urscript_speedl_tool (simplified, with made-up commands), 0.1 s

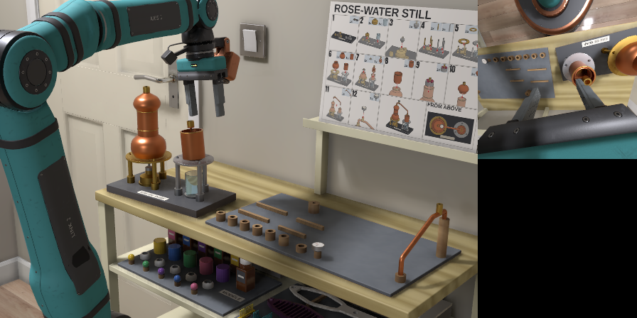R -73 358 1534, 10 99 -8, -79 13 60, 70. Camera 598, 0 29 96, 100 0 0

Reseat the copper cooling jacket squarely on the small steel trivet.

speedl(in_tool([-0.010, 0.118, -0.002, 0.00, 0.00, 0.00]), a=5)
rq_move(93)
